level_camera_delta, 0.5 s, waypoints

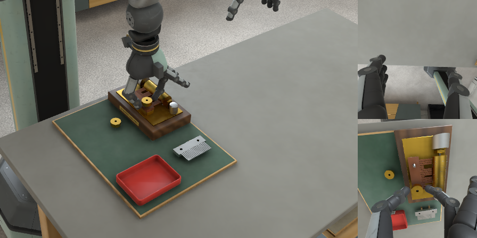R -13 750 939, 6 100 5, 78 -8 62, 32, tips 0 -26 145, 23 103 129, 0 24 147, -23 102 130. L 254 652 1241, 0 100 0, -80 0 -60, 126, tips 0 76 145, 23 -74 147, 0 -74 147, -23 -74 147. Base. Camera 830, 6 65 76, 100 -8 0

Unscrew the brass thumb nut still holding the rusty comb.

R501500500499629505501t500500500i500500500m500501500r500500500 L500500500 B500500500
